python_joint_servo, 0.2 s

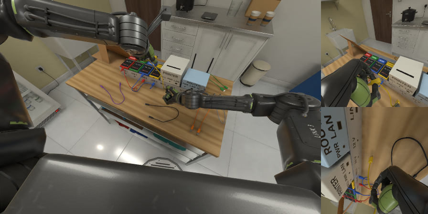R joints 74 31 -103 107 21 -38 -114, 528 33 133, 71 70 0, 0 1 -100, 0, tips 18 38 108, 19 51 108, 7 45 63, -10 43 55, -22 42 51. L joints 122 34 -111 118 64 -76 134, 518 92 319, 31 -35 -89, -80 -60 -4, 1, tips 17 -34 106, 19 -56 108, 6 -45 63, -10 -42 56, -22 -41 51. Torso joints 467. Base. Head 7 57. Camera 94 9 603, 54 7 -84, 12 -99 0
right.servo_j([1.295, 0.544, -1.799, 1.868, 0.362, -0.657, -1.988])
right.gripper.move(0.000)
right.move_thumb(0.018, 0.038, 0.108)
right.move_index(0.019, 0.051, 0.108)
right.move_middle(0.007, 0.045, 0.063)
right.move_ring(-0.010, 0.043, 0.055)
right.move_little(-0.022, 0.042, 0.051)
left.servo_j([2.122, 0.598, -1.938, 2.057, 1.109, -1.321, 2.341])
left.gripper.move(0.001)
left.move_thumb(0.017, -0.034, 0.106)
left.move_index(0.019, -0.056, 0.108)
left.move_middle(0.006, -0.045, 0.063)
left.move_ring(-0.010, -0.042, 0.056)
left.move_little(-0.022, -0.041, 0.051)
torso.move(0.467)
base.move(0.000, 0.000, 0.000)
head.move(0.122, 0.991)

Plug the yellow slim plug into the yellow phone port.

right.servo_j([1.294, 0.545, -1.799, 1.869, 0.361, -0.658, -1.988])
right.move_thumb(0.019, 0.051, 0.100)
right.move_index(0.022, 0.039, 0.100)
right.move_ring(-0.010, 0.043, 0.056)
left.servo_j([2.124, 0.586, -1.930, 2.044, 1.137, -1.341, 2.355])
left.gripper.move(0.000)
left.move_thumb(0.020, -0.055, 0.093)
left.move_index(0.023, -0.037, 0.094)
left.move_little(-0.021, -0.041, 0.051)
